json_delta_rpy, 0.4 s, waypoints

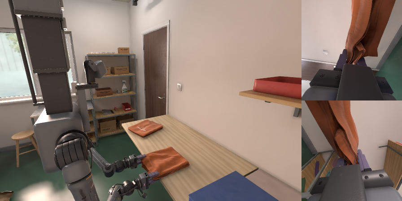R 496 -109 810, 100 0 0, 0 0 100, 36. L 496 106 809, 100 0 0, 0 0 -100, 31. Base. Camera 103 -838 1587, 42 86 -27, 90 -44 -2

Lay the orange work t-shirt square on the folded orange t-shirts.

{"right": {"position": {"x": 0.1, "y": -0.1, "z": 0.1}, "grip": 0.07}, "left": {"position": {"x": 0.1, "y": 0.1, "z": 0.1}, "grip": 0.06}, "base": {"forward": 0.2, "left": 0.0, "turn_left": 0.0}}
